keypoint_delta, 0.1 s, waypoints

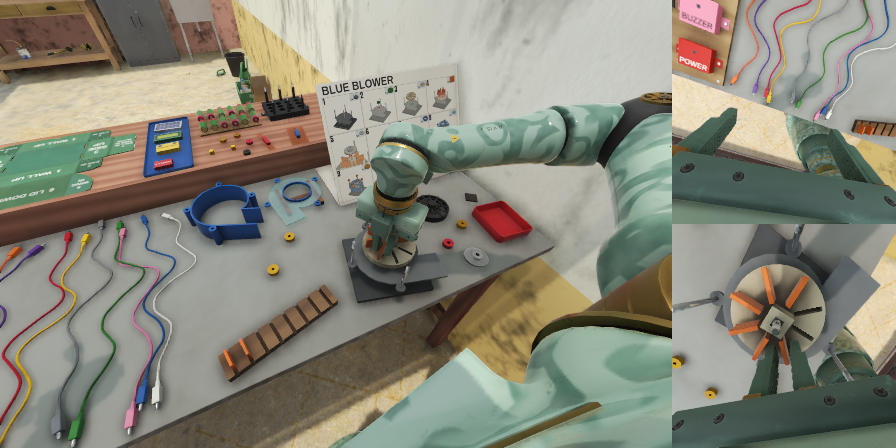R 94 413 323, 0 100 1, 84 1 -54, 16. L -488 230 59, 0 100 0, 86 0 52, 110. Base. Head -31 47. Camera 522, 0 73 68, 100 0 0

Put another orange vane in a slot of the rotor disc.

R470470471493500495507500501 L500500500 B500500500 E505502
